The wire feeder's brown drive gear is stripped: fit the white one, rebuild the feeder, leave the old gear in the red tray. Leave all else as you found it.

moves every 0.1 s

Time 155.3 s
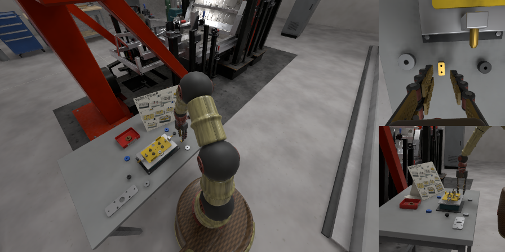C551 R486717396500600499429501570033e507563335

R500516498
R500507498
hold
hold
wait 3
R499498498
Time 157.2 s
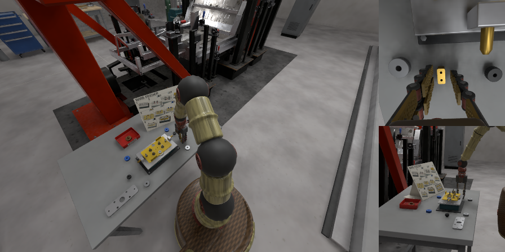C551 R486725395501600499429501570033e505569340

R500502498500500500475
hold
hold
hold
hold
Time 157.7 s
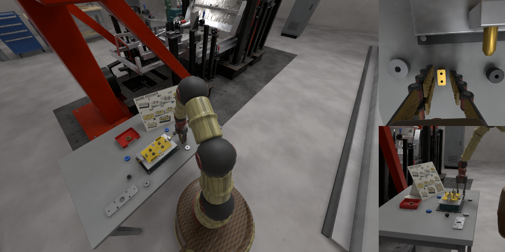C551 R486727395501600499429501570030e504570341

hold
hold
hold
hold
hold
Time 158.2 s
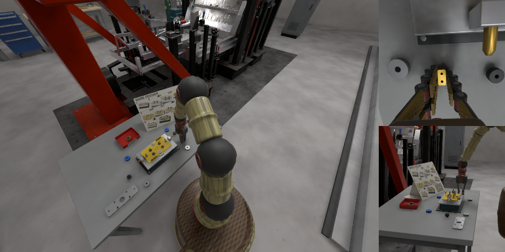C551 R486727395501600499429501570014e504570341

R500497499
R500489499
R500477499
R498460498
R496447496
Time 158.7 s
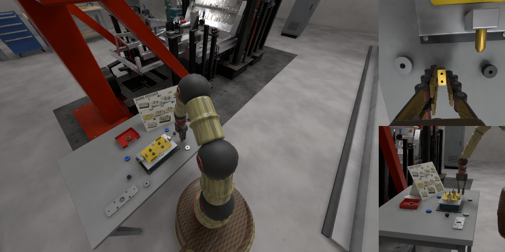C551 R486719395500600500429501570014e506564336

R489438493
R483438488
R473442482
R464449477
R455461471
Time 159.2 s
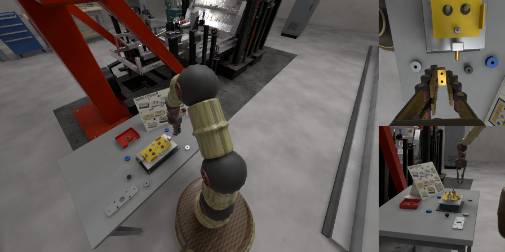C551 R475690389501600500429500570014e506549318

R449474467499499500500
R446490465
R445502465
R449517466
R455527470
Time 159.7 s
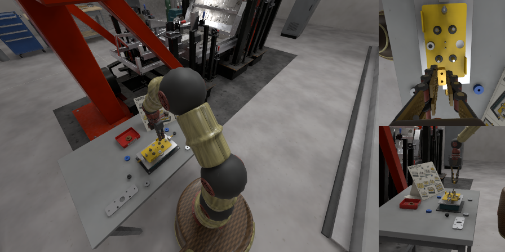C551 R449686372502600500428501570014e497548310

R471535480
R486537490
R497531496
R501521499
R501509500
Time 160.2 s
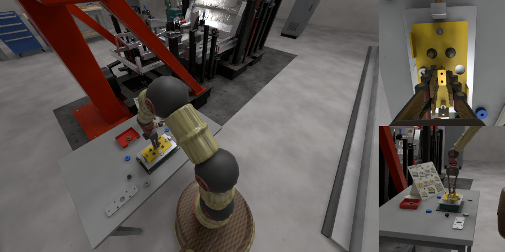C551 R441702366501600499428501570014e488555315

R501502499
hold
hold
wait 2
R502499501
R503499501
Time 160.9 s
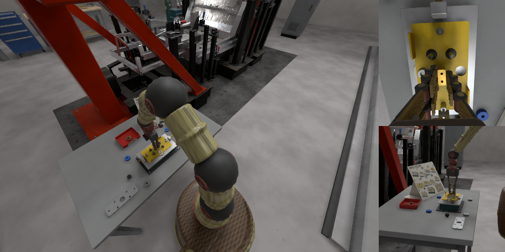C551 R441703366501600499428501570014e488555315

hold
R502498500
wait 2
R500500500500500501500
R500501499
R500503499
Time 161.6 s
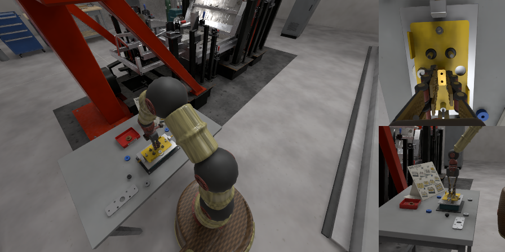C551 R441704367500600499428501570014e488556316

R501504500
R501505500
R501504500
R501502500
R501501500
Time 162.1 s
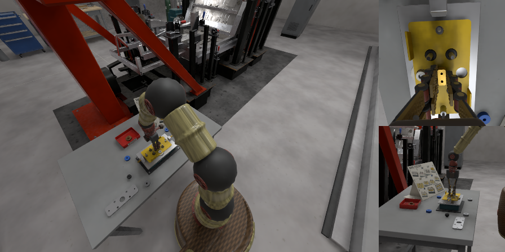C551 R441707367500600499428501570014e486557317

R501501500
R501501500
R501500500
hold
hold
R501500500500500501514
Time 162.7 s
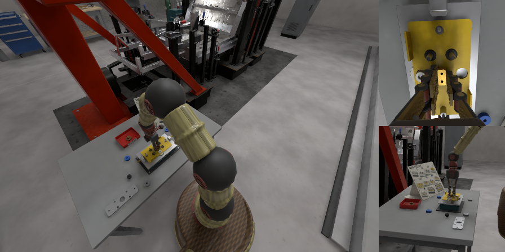C551 R441707367500600499428501570014e486558317

R501500500500500501510
hold
hold
hold
hold
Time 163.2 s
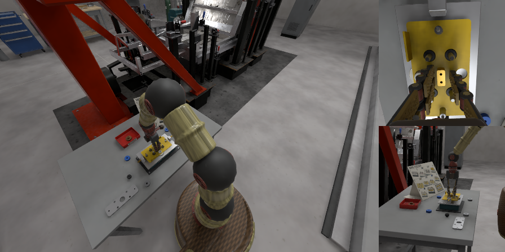C551 R441708367500600499428500570028e486558317

R502493499
R502484499
R501475500500500500528
R502469500
R510471501500501500500
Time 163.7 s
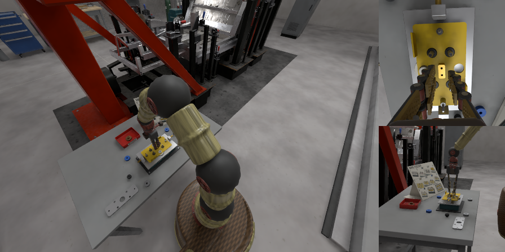C551 R441698367500600500428500570024e490553314

R524478504500503500500
R541487508500507500500
R554494512500510500500
R561500512500511499500
R563504512500512499500
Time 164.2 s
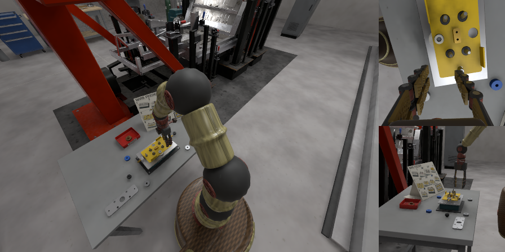C551 R461694371499600500438500578050e501548311

R562510512500512499500
R560517512500512499500
R556526511500512499500
R550534510500512499500
R540539507500512499500
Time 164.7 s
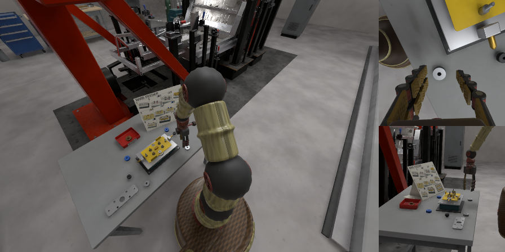C551 R490705377499600499455500590056e511551319

R527539504501512498500
R514534501501510498500
R505524500501507499500
R502514499501504500500
R501505499
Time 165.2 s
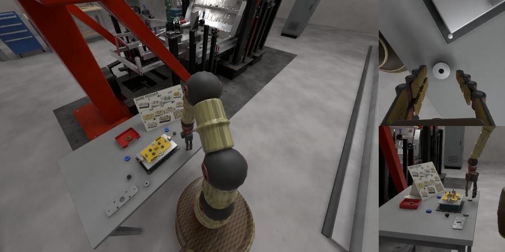C551 R498720378499600499470501595056e512559329

hold
hold
hold
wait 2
R499498498
hold
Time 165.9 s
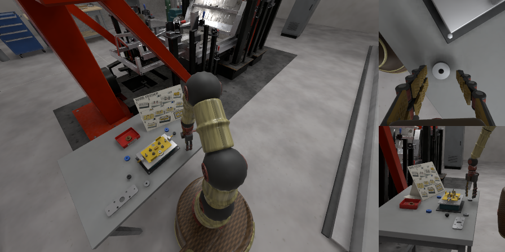C551 R497720379500600499470500595056e511560329

R499498498
hold
hold
R500502498500500499500
R500505498
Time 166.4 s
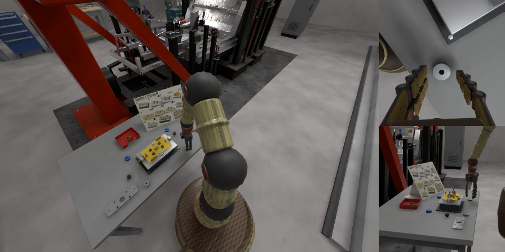C551 R497721378500600499470501595056e511560329

R500507498
R500508499
R500507499
R500505499
R500502499
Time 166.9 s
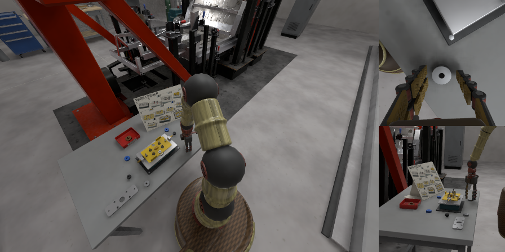C551 R497725378501600499470501595056e510563332

R500501499500500500474
R500500499
hold
hold
hold
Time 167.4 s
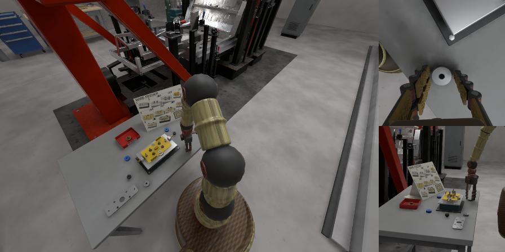C551 R497726378501600499470501595043e510563333

hold
hold
hold
hold
hold
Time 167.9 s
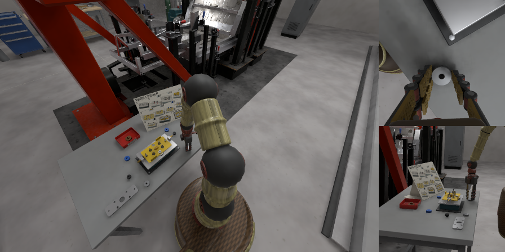C551 R497726378501600499470501595038e510563333

R501497499
R501488499
R499476499501501500500
R493460498501504500500
R486449496500508500500
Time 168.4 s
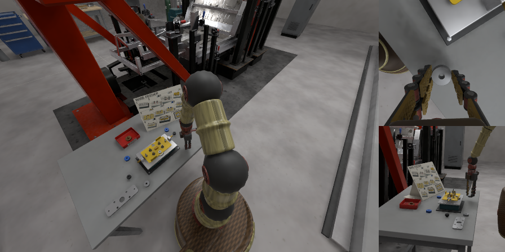C551 R495715377500600500473500596037e511558326

R472446494499512500500
R459450493499516500500
R447460491499517500500
R440469490500517500500
R438479489499517501500
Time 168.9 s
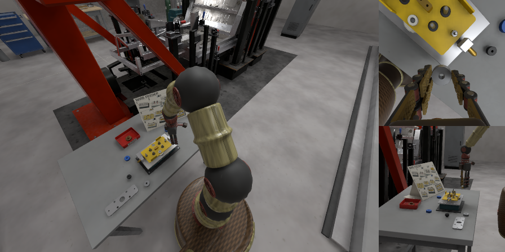C551 R475695375502600500498500600037e506548312

R439487489499517501500
R447498490499514502500
R459506492500510501500
R477511495500506501500
R491513498
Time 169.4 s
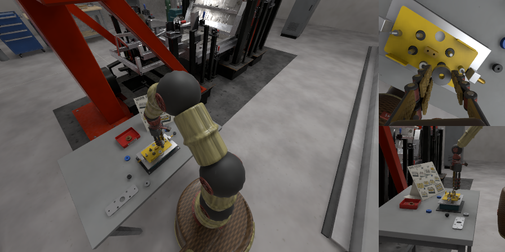C551 R452696370502600500520500598037e496550313

R500509499
hold
hold
hold
hold
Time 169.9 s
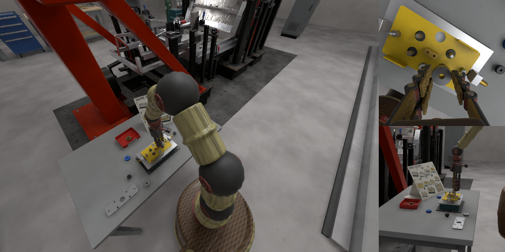C551 R451698370501600500520500598037e495551314

hold
R502499500
hold
R502498500
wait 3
R501500500500500501500
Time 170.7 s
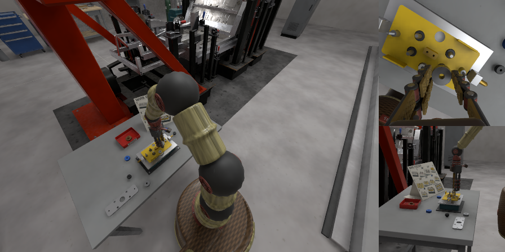C551 R451698370501600500520500598037e495552314

R501501500
R502502499500500501500
R501503499
R501504499
R501504500
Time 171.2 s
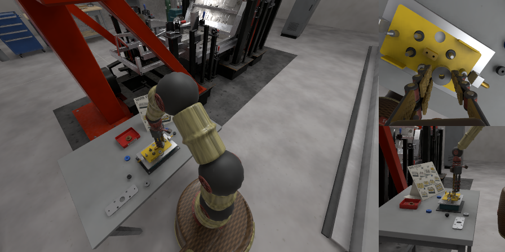C551 R451700370500600500520500598037e494552315

R501505500
R501506500
R501506500
R501506500
R501506499
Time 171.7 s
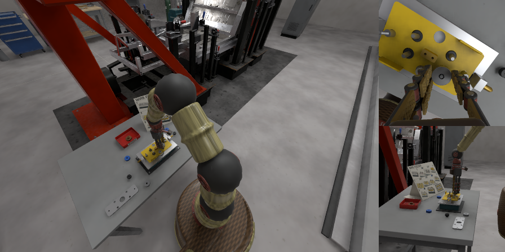C551 R451704370500600499520501598037e493554317

R501506499
R501504500
R501502500
hold
hold
R501499499500500500514
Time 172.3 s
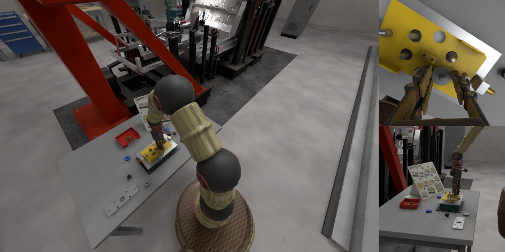C551 R451706371500600500520500598037e492556318

R501499499500500500509
hold
hold
R501499500
hold
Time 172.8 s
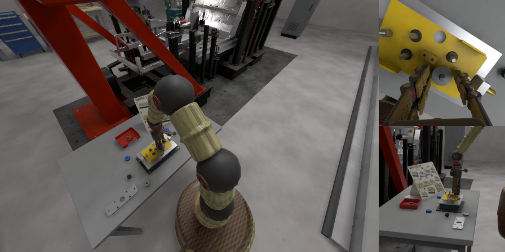C551 R451706370500600500520500598047e492556318

R501494500
R501484500
R501475498500500500510
R501471496
R497474486500502500500
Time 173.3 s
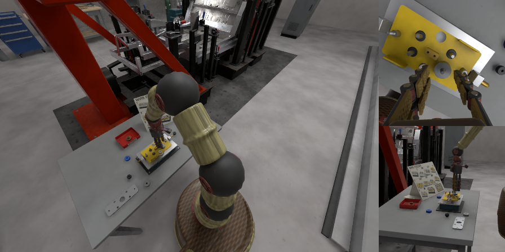C551 R451697369500600500520500598047e495552314

R491481470500505500500
R485489454500508500500
R482495444499510500500
R480500439499511500500
R480505438499511500500
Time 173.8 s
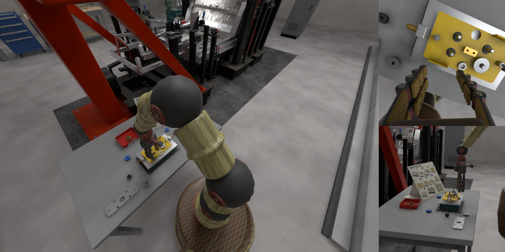C551 R443694344501600501536499593057e496546301

R481510439499511501500
R481516441499511501500
R483524444498511501500
R484532449498511501500
R488537459499512501500
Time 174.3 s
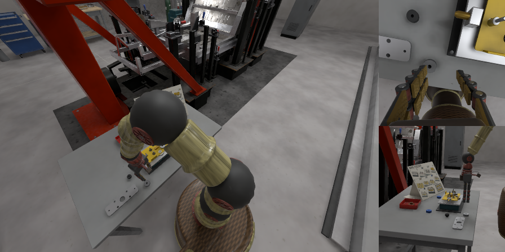C551 R433706317501600501553499585057e487549292

R492539471499511501500
R496534484499509501500
R499525493499507501500
R501514498499504501500
R501505499
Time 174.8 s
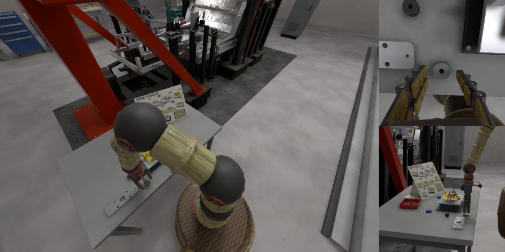C551 R432720310500600500564500577057e477557292

hold
hold
hold
R501502501
R501505501
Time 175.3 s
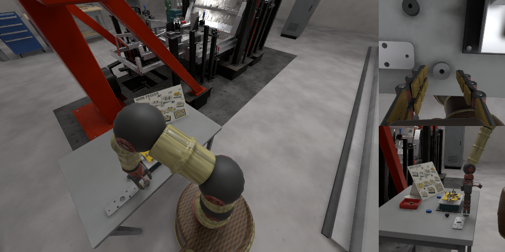C551 R432721311500600500564500577057e476557293

R501508500
R501509500
R501508500
R501505500
R501502500
